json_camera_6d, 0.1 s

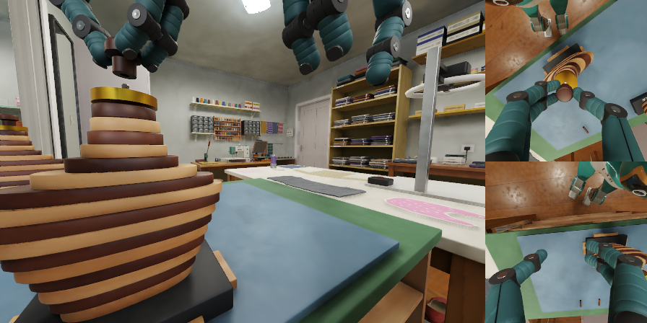R 90 -85 131, -1 100 9, -89 3 -45, 58, tips 0 -38 145, 12 37 146, -12 37 147. L -106 -100 141, 0 100 8, -99 -2 14, 17, tips 0 17 145, 12 -17 146, -12 -18 146. Base. Head 0 5. Camera 1032, 0 -100 -9
{"right": {"position": [0.090, -0.085, 0.131], "rotation": [0.446, 0.084, -0.891, -0.895, 0.033, -0.445], "gripper": 0.058, "thumb": [0.000, -0.038, 0.145], "index": [0.012, 0.037, 0.146], "middle": [-0.012, 0.037, 0.147]}, "left": {"position": [-0.106, -0.100, 0.141], "rotation": [-0.136, 0.083, -0.987, -0.991, -0.015, 0.136], "gripper": 0.017, "thumb": [0.000, 0.017, 0.145], "index": [0.012, -0.017, 0.146], "middle": [-0.012, -0.018, 0.146]}, "base": [0.000, 0.000, 0.000], "head": [0.000, 0.087]}

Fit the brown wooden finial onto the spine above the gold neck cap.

{"right": {"position": [0.090, -0.085, 0.131], "rotation": [0.446, 0.084, -0.891, -0.895, 0.033, -0.445], "gripper": 0.058, "thumb": [0.000, -0.037, 0.145], "index": [0.012, 0.036, 0.147], "middle": [-0.012, 0.037, 0.147]}, "left": {"position": [-0.107, -0.095, 0.141], "rotation": [-0.135, 0.083, -0.987, -0.991, -0.015, 0.135], "gripper": 0.003, "thumb": [0.000, 0.004, 0.140], "index": [0.012, -0.006, 0.142], "middle": [-0.012, -0.007, 0.143]}, "base": [0.000, 0.000, 0.000], "head": [0.000, 0.090]}
